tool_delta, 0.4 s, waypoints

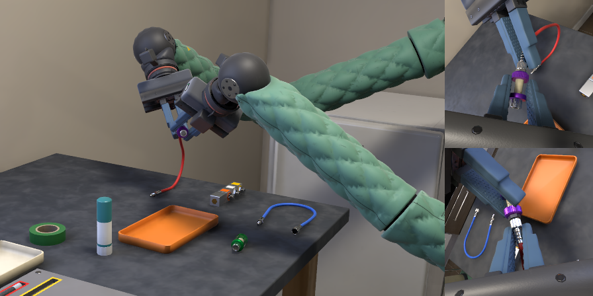R -70 347 1413, 31 68 -67, -95 29 -14, 11. L -62 335 1369, -51 60 62, 81 57 12, 20. Camera 1352, 1 26 97, 100 -4 0

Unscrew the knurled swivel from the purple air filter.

R502502498426501427489 L499501502500498500480
